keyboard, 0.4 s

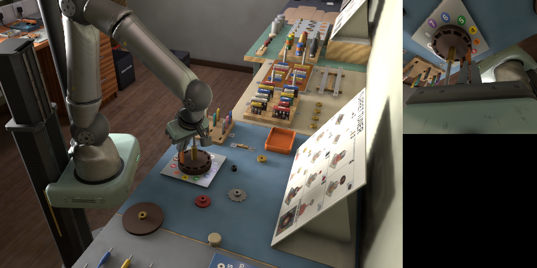R -63 602 809, -22 93 31, -81 1 -58, 5. Base. Camera 703, 0 57 82, 100 1 0

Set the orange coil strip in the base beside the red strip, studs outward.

> f3 x5
